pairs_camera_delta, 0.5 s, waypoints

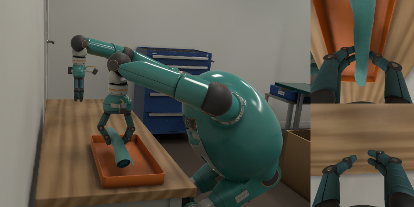R -342 -30 1510, -7 97 23, 25 24 -94, 25, tips 0 -22 145, 12 21 147, -12 20 147. L -122 113 1056, -7 97 22, -96 0 -27, 26, tips 0 23 146, 12 -21 147, -12 -20 148. Base. Camera 422, 7 -97 -22

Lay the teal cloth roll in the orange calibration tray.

R: position x=+0 y=+0 z=+0 grip=-1 thumb thumb_x=+0 thumb_y=+0 thumb_z=+0 index index_x=+0 index_y=+0 index_z=+0 middle middle_x=+0 middle_y=+0 middle_z=+0 | L: position x=+13 y=+40 z=+10 rotation rx=+0.5 ry=-0.6 rz=+0.0 grip=-15 thumb thumb_x=+0 thumb_y=-19 thumb_z=-7 index index_x=+0 index_y=+15 index_z=-5 middle middle_x=+0 middle_y=+16 middle_z=-6
